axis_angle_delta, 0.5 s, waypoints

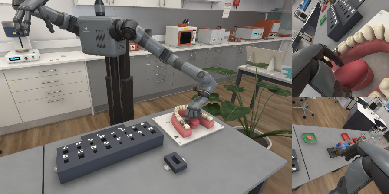R 535 67 512, 0 0 -100, 100 0 0, 96, tips 17 -13 122, 29 106 123, 6 107 125, -18 107 121. L 200 689 51, 16 14 -98, -88 48 -8, 33, tips 17 -11 124, 26 -77 125, 6 -45 64, -14 -42 56. Base. Camera 1012 770 571, -82 -37 -44, -42 91 1

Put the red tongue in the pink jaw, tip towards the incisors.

right position: 0.0 0.0 0.0
left position: 0.0 0.0 2.5; gripper: 4.1; thumb: 0.0 0.4 0.0; index: 0.1 -0.9 0.0; middle: 0.0 0.1 1.0; ring: 0.0 0.2 0.9
base: 0.0 0.0 0.0
